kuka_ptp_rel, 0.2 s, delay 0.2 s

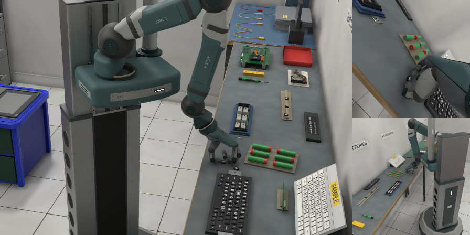R joints -49 54 139 -51 -13, 296 284 -4, 13 -6 -99, 51 86 1, 10, tips 18 29 106, 18 64 107, 7 44 70. Torso joints 724. Base. Camera 1456 -560 922, -77 43 -47, 47 88 4

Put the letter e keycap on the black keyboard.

PTP_REL {A1 -0.22, A2 0.12, A3 0.13, A4 -0.70, A5 -1.94}
GRIP(11.2)
